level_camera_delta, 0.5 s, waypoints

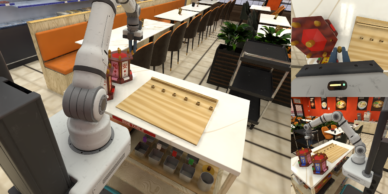R -56 402 1055, 1 100 0, 95 -1 -32, 15. Base. Camera 1528, 3 58 81, 100 -6 0

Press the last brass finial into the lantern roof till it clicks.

R476501529501500500492 B500500500
